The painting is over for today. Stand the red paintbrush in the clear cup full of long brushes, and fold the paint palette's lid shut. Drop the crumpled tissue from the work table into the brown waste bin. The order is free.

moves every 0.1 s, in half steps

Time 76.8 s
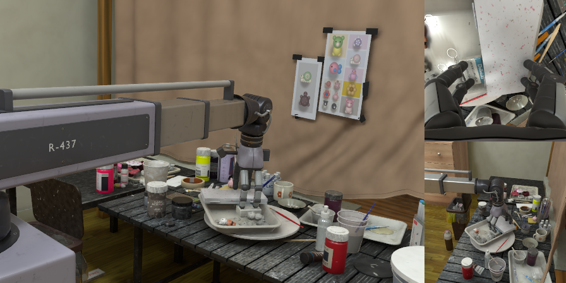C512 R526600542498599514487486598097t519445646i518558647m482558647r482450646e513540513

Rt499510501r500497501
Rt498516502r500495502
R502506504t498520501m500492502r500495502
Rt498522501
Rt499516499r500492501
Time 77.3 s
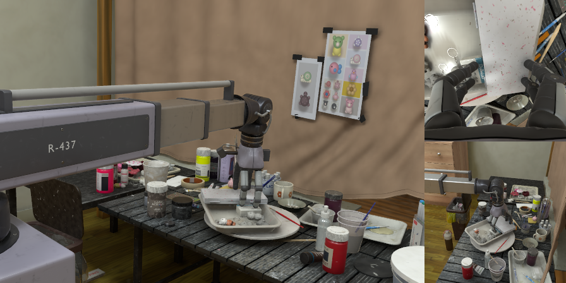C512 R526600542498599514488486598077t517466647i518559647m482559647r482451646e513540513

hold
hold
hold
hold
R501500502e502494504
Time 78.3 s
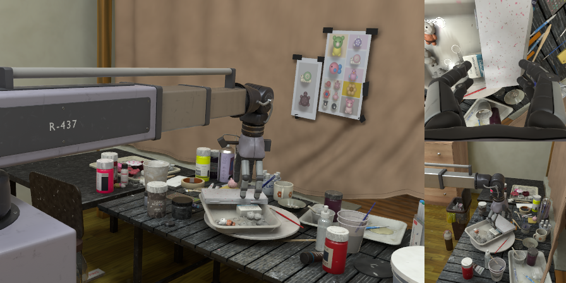C512 R526593542498599513488486598084t519450647i518550648m482551649r482448647e513532513

Ri500499500
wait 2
Rt500499500i500501500m500501500r500499500
Rt500493501i500507500m500507500r500494501
Rt500485501i500516500m500515499r500485501
Rt500481500i500522499m500520498r500480500
Ri500518498m500517498r500483500
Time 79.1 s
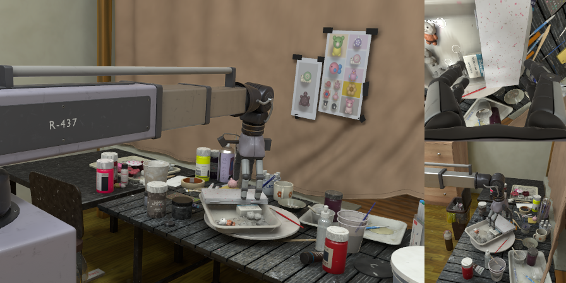C512 R526593542498599513488486598105t519439648i518559649m482560649r482439648e514532513

Rt500491499r500491499
Ri500504499
hold
hold
R505500496499492498500t500509500i500494500m500495500r500505500
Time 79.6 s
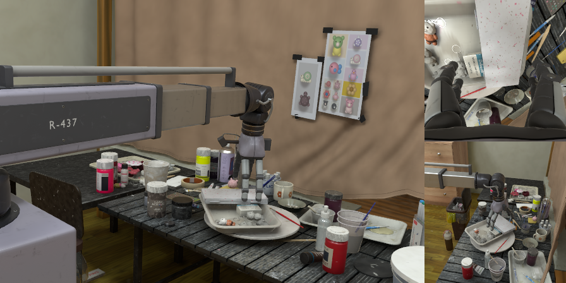C512 R526593542498599513488486598126t519426647i518574647m482574647r482426647e513532513

R511502491498482496500t500512500i500489500m500489500r500511500
R518502486497474497500i500489500m500489500r500512500
R523500482497466497500t500508499i500490499m500490499r500511499
R524500481497464497500t500506499i500490499m500490499r500511499
R524500481495464498500t500505500i500489500m500489500r500511500
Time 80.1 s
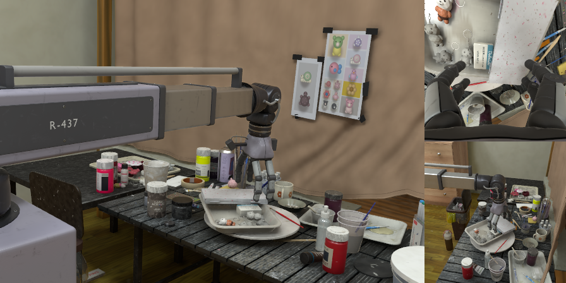C512 R531593538497599511465489593104t519440647i518560647m482560647r482441647e518532511

R523502482494464496500t500505500i500488500m500488500r500513500
R523502482497464497500t500506500i500488499m500488499r500513497
R524502481497464497500t500508500i500488495m500489495r500512493
R524500481495466498500t500508500i500488490m500488490r500513487
R523500482495464498500t500508499i500487485m500487485r500512487
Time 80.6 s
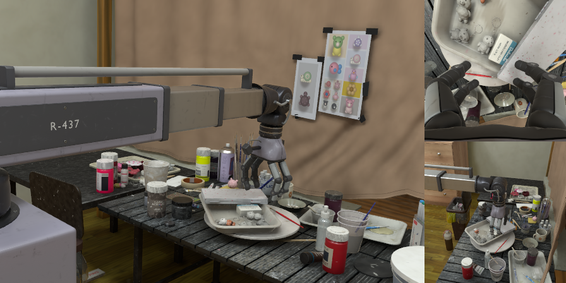C512 R538593532497600505433494574073t519451647i518540642m482540642r482462640e524532510

R523500482496464500500t500509495i500489488m500489488r500511490
R522502480496464500500t500509492i500490493m500490493r500510496
R524502481496464500500t500510489i500490498m500490498r500509499
R524500481496464500500t500512488i500488500m500488500r500510500
R524500481496464500500t500510492i500495500m500495500r500505500
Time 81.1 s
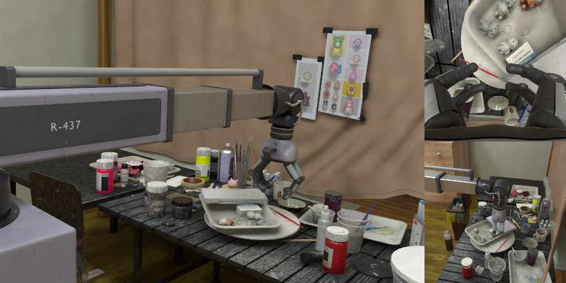C512 R544593527497600500411497546041t519467635i518523631m482523631r482478631e530532508

R523498482496464502500t500508496i500495500m500495500r500505500
R523500482496464502500t500507499i500497500m500497500
R524500481496464502500t500507500
R523500482496464502500
R523498482496464502500t500505500
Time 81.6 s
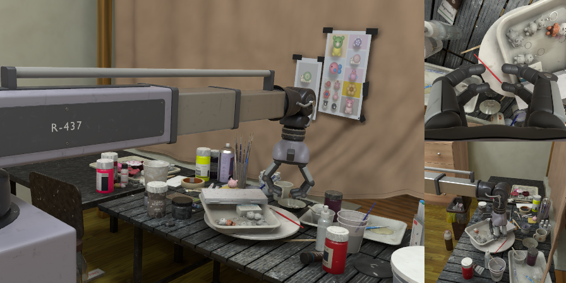C512 R551593522496600495401497514023t519478631i518518631m482518631r482482631e536532506

R524498481496464502500t500501499i500498499m500497499r500502499
R524500481497464503500t500504497i500493496m500492496r500507496
R524500481497464503500t500501499i500499499m500499499r500501499
R523498482495464504500t500502501i500502501m500502501r500498501
R523498482495466504500t500501501
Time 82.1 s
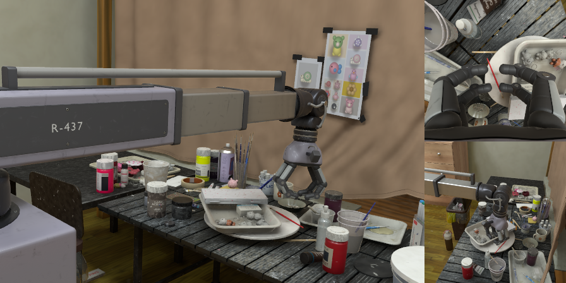C512 R557593516495599490402493479017t519482630i518515629m482515629r482485629e543532504

R523498482497466503500
R523500482497466503500
R518500486497474503500
R511500491496482502500
R505500496
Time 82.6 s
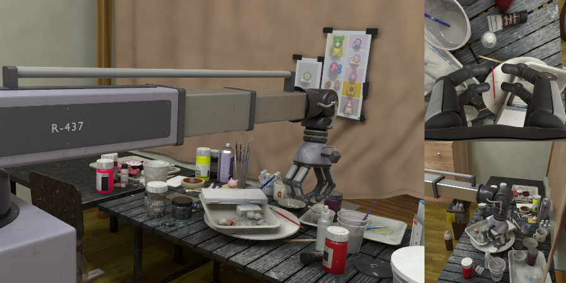C512 R562593512495599487411490455019t519483630i518517631m482517631r482483631e547532503

R502500499500498500500
R500500500
hold
hold
R500508500e500508500
R500524500e500524500
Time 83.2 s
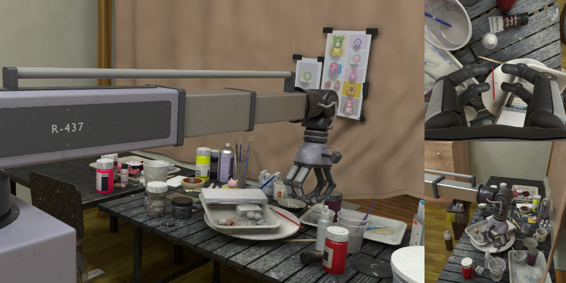C512 R563593512496599486412490453019t519483630i518517631m482517631r482483631e547532503

R500542500e499538498
R500552500e499544498
R500556500e498544496
R500556500e499544498
R500554500e499542498
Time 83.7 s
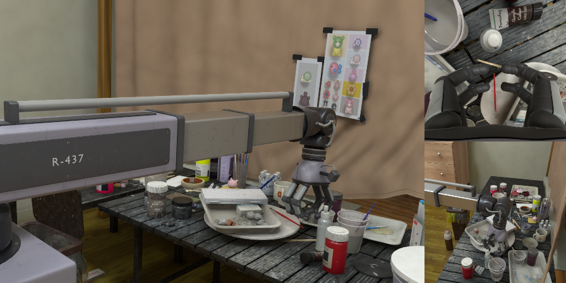C512 R563605512496599487412490453019t519483630i518517631m482517631r482483631e547544502

R500550500e501544502
R500534500e502534504
hold
hold
Rm500502503
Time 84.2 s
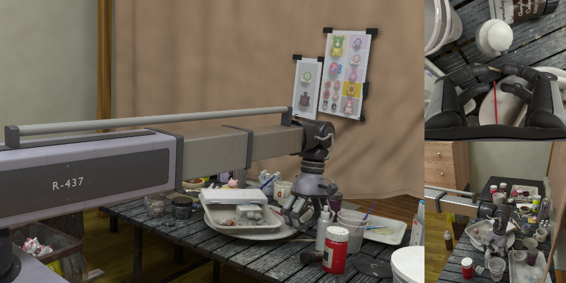C512 R562612512495599486412489453019t519483630i518517631m482516629r482483631e547551503

hold
Rm500502503
Rt500505500i500495500m500497502r500505500
hold
Ri500495500m500496501r500505500
Rt500503501i500495500m500497502r500505500
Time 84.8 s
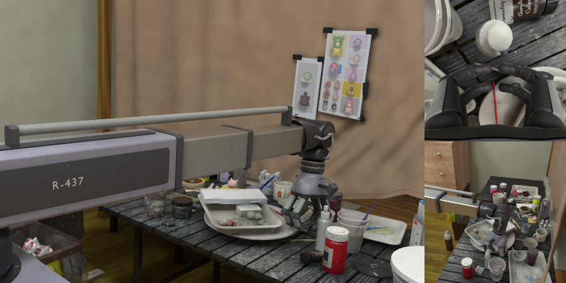C512 R562612512495599486412489453009t519488630i518513631m482513629r482487631e547551503

Rt500503501i500495500m500497502r500505500
Rt500503500i500495500m500497502r500505500
Rt500504500i500495500m500497502r500505500
Rt500504500i500495500m500497502r500505500
Rt500504500m500497502
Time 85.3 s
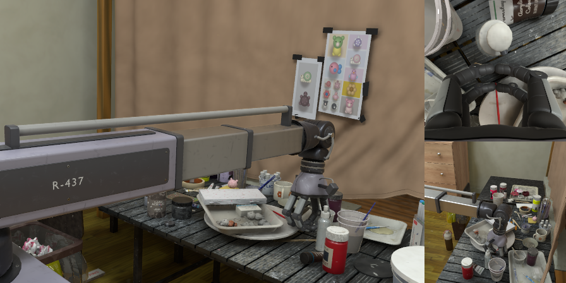C512 R562612512495599486412489453000t519492631i518507631m482508629r482493631e547551503

Rt500500499i500499499m500501501r500502499
Rt500501498i500497497m500499500r500503497
hold
Ri500496497m500498500r500504497
Ri500498499m500499501r500503499
Rt500501499r500503499
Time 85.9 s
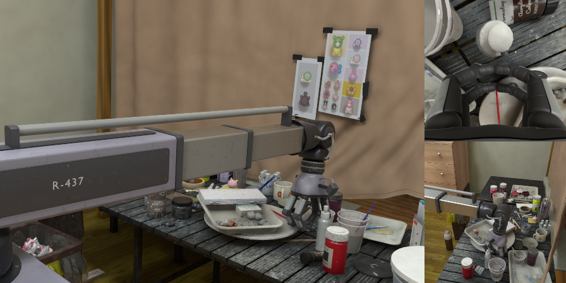C512 R563612512495599486412489453000t519493630i518506630m482508628r482494630e547551503

R500496500i500498499
R500488500e500488500
R500478500e500478500
R500480500m500498499e500480500
R500490500e500490500
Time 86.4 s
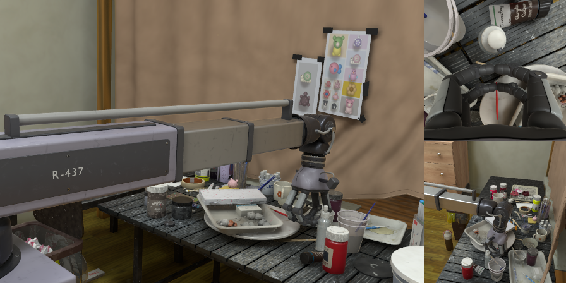C512 R563608512496599486412490453000t519492630i518506630m482509630r482495630e547547503

hold
hold
R500498500
R500488500e500488500
R500472500e500472500
R500458500e501462502
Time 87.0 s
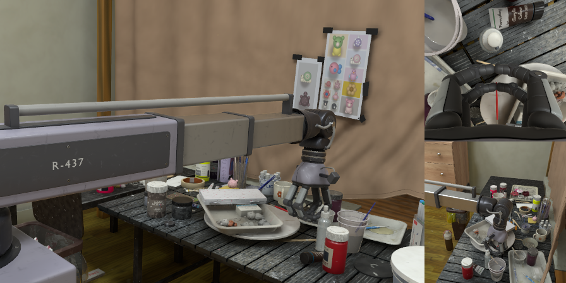C512 R563604512496599486412490453000t519492630i518506630m482509630r482495630e547544503

R500448500e502456504
R500448500e502456504
R500450500e501456502
R500462500e499462498
hold
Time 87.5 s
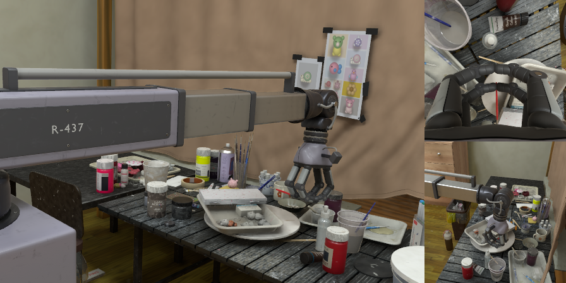C512 R563592512496599486412490453000t519492630i518506630m482509630r482495630e547532503

hold
hold
R482502510502504499500
R460500519504508498500
R444500526505510496500
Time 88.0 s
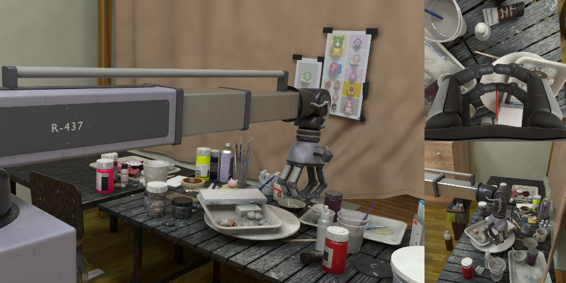C512 R557593515496599488410491457000t519492630i518506630m482509630r482495630e543532504

R435502530505514496500
R429502532505516496500
R430502534506514498500
R428500535506514498500
R429500532507516497500
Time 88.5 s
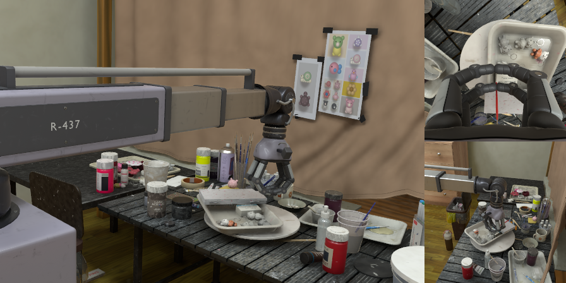C512 R537593524499600493405497470000t519492630i518506630m482509630r482495630e525532508

R431500532507514497500
R435500530506512498500
R450502526504512498500
R464502518504508498500
R481500510502504499500
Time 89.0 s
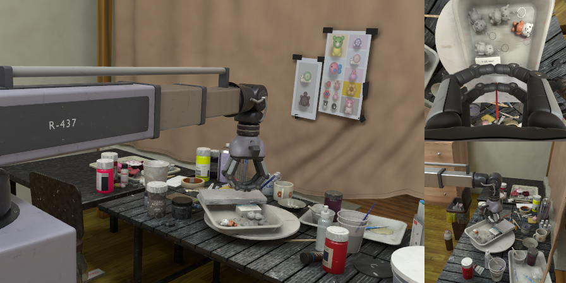C512 R523593531501600498402500479000t519492630i518506630m482509630r482495630e510532511

hold
hold
hold
R499504498
R499518498e501518497
R500532500e502532499
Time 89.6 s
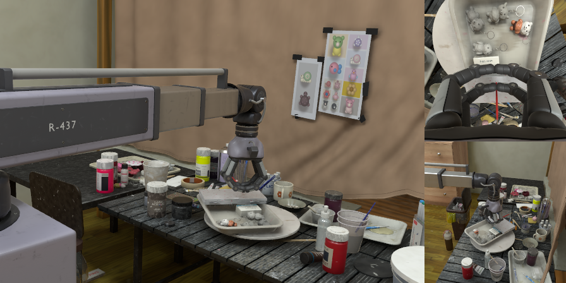C512 R523595531501600498402500480000t519492630i518506630m482509630r482495630e509533511

R501538502e502538499
R500532500e500532500
R500518500e500518500
hold
hold
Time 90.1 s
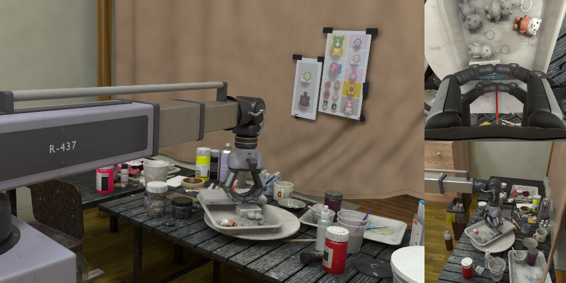C512 R523602531501600498402500480000t519492630i518506630m482509630r482495630e509540512

hold
Rt500499500i500500499m500500499r500499499
Rt500495500i500506500m500504500r500494500
Rt500492501i500510501m500508501r500489501
Rt500492501i500510501m500508501r500489501
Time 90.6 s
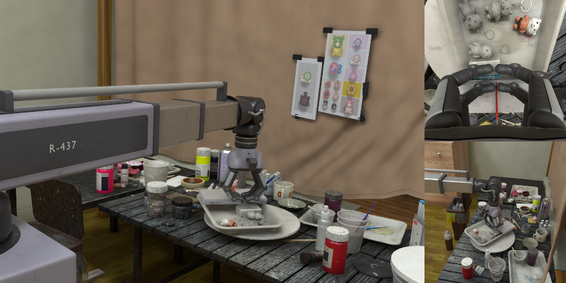C512 R523601531501600498402500480005t519488630i518510630m482511630r482490630e509540512

hold
hold
hold
Ri500501500
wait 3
R499498503493500499500
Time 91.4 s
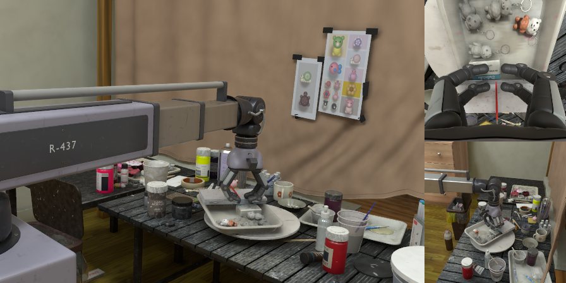C512 R523601531501600498402500480018t519483631i518517631m482517630r482483631e509540512

R498498505483500496500
R497496508476500495500
R495492513473500494500
R492488532472500495500
R489486550472500495500
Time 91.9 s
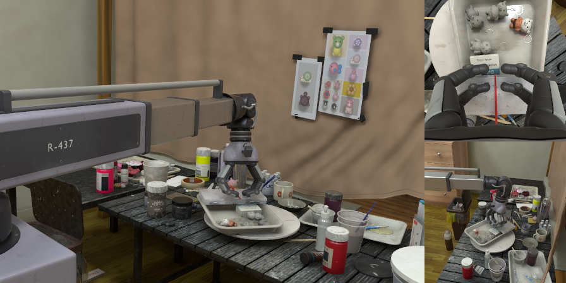C512 R522599536505596474402500480018t519483631i518517631m482517630r482483631e506540527

R486486569479500496500
R484490579488500498500
R483496583
R483500581
R486502565
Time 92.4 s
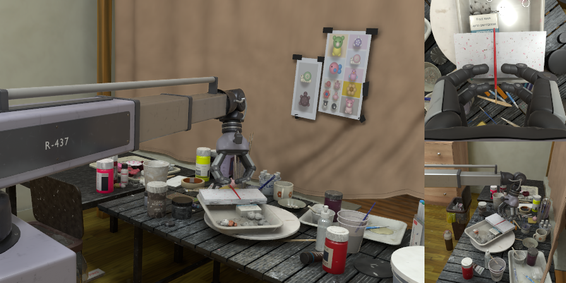C512 R518597557507594466402500480018t519483631i518517631m482517630r482483631e503540553

R491502545
R497502523
hold
R499500498
hold
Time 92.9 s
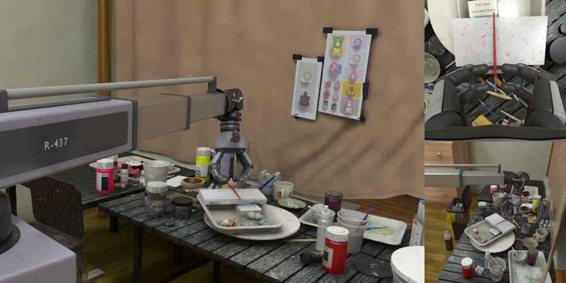C512 R517598561507594466402500480018t519483631i518517631m482517630r482483631e502540559

hold
R500508500e499506498
R500516500e500516500
R500518500e500516500
hold
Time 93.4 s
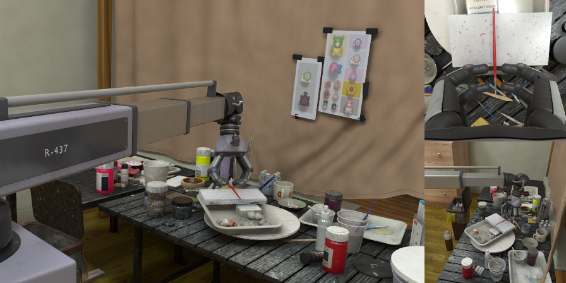C512 R517601561507594466402500480018t519483631i518517631m482517630r482483631e502543559

hold
Rt500501500i500499500
Rt500506500i500495500m500495500r500505500
hold
Ri500495500r500505500
Rt500503500i500495500m500495500r500505500
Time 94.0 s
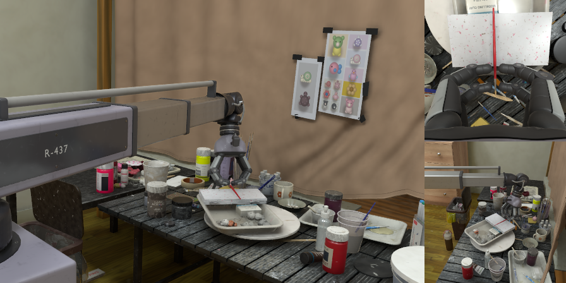C512 R517600561507594466402500480008t519488631i518513631m482513630r482487631e502543559

Rt500503500i500495500m500495500r500505500
Rt500503500i500495500m500495500r500505500
Rt500504500i500495500m500495500r500505500
Rt500504500i500496500m500495500r500505500
Rt500500499i500499499m500499499r500501499
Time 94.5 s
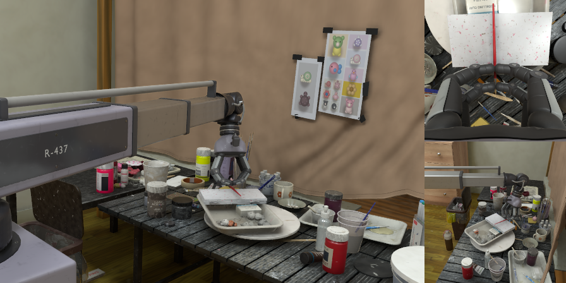C512 R517600561507594466402500480000t519493631i518507631m482507631r482492632e502543559

Rt500501498i500496497m500496497r500504497
Rt500500498i500497497m500497497r500503497
Rt500502498i500496497m500495497r500505497
Rt500501499i500498499m500497498r500503498
R500494500
R500482500e500482500
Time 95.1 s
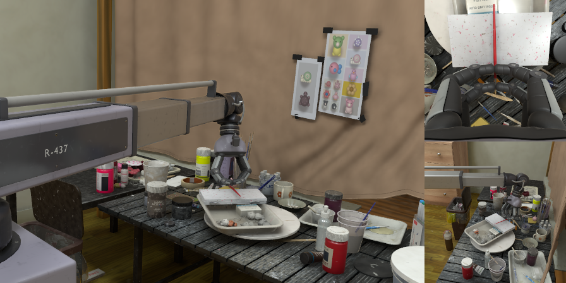C512 R517600561507594466402500480000t519492630i518505630m482507631r482492631e502542559

R500472500e500472500
R500472500e500472500
R500484500e500484500
hold
hold
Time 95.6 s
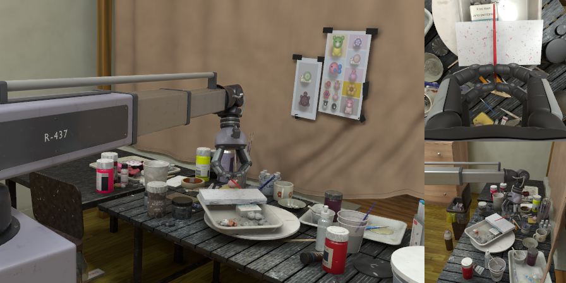C512 R517595561507594466402500480000t519492630i518506630m482508631r482492631e502537559

hold
R500500500503500492500
R498500501504500483500
R496496500504500474500
R496492500506500467500
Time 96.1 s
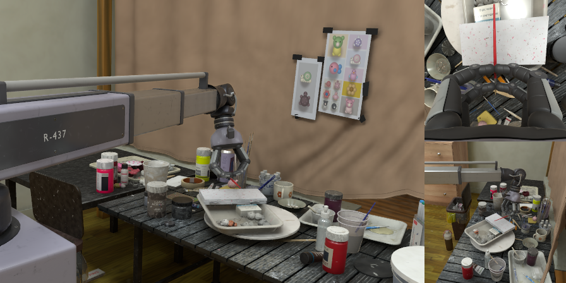C512 R517594561521593469403515480000t519492630i518506630m482508631r482492631e496537557

R497486499507500465500
R498482501508500464500
R497480503511500465500
R496478506514500466500
R498480512518502471500
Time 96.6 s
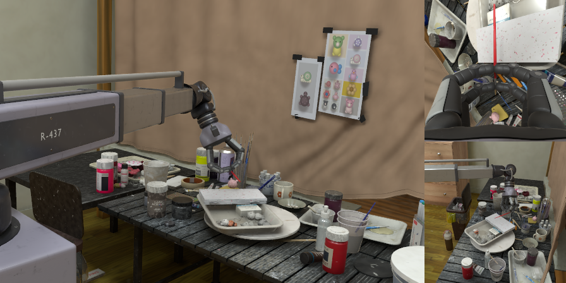C512 R517589562547585477412544483000t519492630i518506630m482508631r482492631e479537552

R499482518524502475500
R499484524527500477500
R501484528531500480500
R502482530532500482500
R502480530532500484500
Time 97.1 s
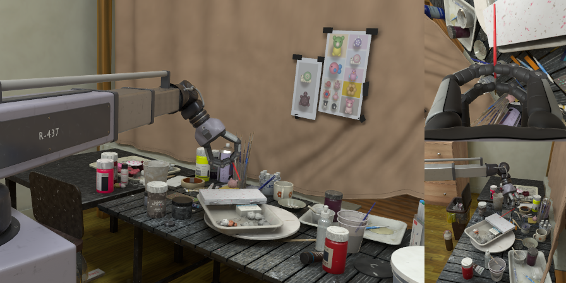C512 R517584570565576500424565501000t519492630i518506630m482508631r482492631e471537547

R502478530533500486500
R500474530535500485500
R500472530533500486500
R502470530534498488500
R504470529535498490500
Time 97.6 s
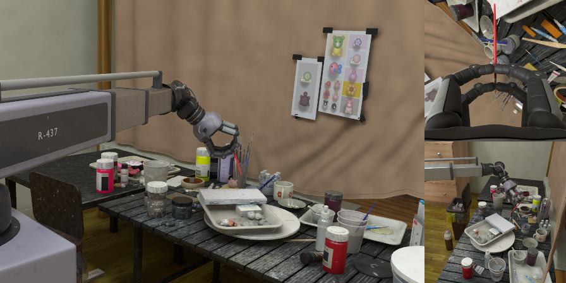C512 R518576579574563523433570523000t519492630i518506630m482508631r482492631e466537542

R504472529534496494500
R503480527535494500500
R503484523535492507500
R503486523534492509500
R503486523533492510500
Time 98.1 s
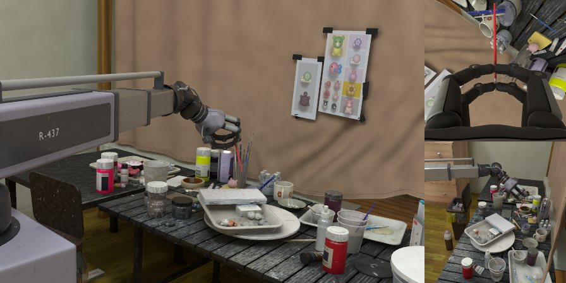C512 R519571587570555546428557540000t519492630i518506630m482508631r482492631e468537535

R502484521533490512500
R504480520533490512500
R502478521531490513500
R503474523531490513500
R505470522533490512500
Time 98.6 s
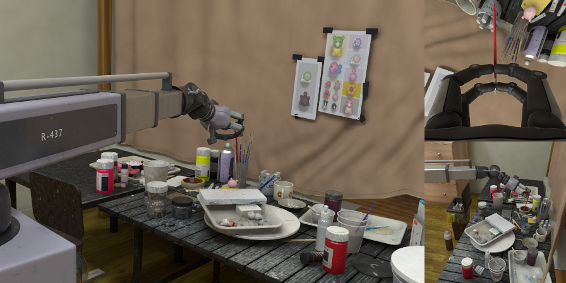C512 R519565594559545568419534547000t519492630i518506630m482508631r482492631e474537529

R503468523533488512500
R501466523531488513500
R503462523531490513500
R506460524531490513500
R505460526531488513500
